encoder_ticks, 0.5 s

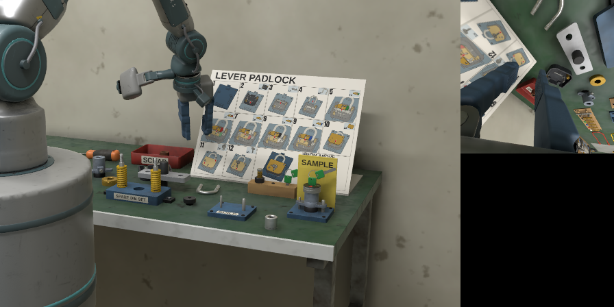R joints -1 43 101 31 20 -76, 666 60 132, 30 18 -93, -75 66 -11, 35. Torso joints 248. Base. Camera -743 -943 518, 82 51 -25, 53 -85 1
2032,2535,3199,2396,2278,1185,35,248,0,0,2048

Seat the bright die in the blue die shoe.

2163,2488,3265,2320,2351,929,35,248,0,0,2048
